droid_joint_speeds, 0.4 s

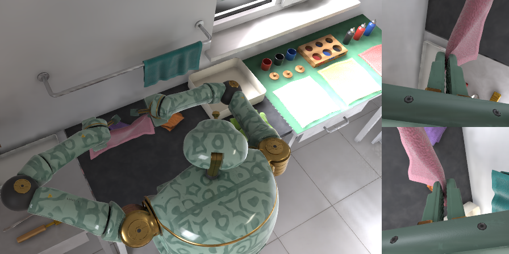R joints 88 12 -74 110 104 -136 47, 481 -2 297, 54 1 -84, 84 -1 54, 7. L joints 135 53 -125 129 94 -75 10, 481 227 299, 54 -1 -84, -84 1 -54, 5. Torso joints 348. Base. Camera -289 329 1451, 46 -32 -83, -49 -87 6

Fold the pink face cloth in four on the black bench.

[-0.41, 0.02, -0.07, -0.02, -0.47, 0.17, -0.19, 0.93, -0.44, -0.03, -0.05, -0.01, -0.48, 0.11, 0.18, 1.00, 0.000, 0.000, 0.000, 0.000]
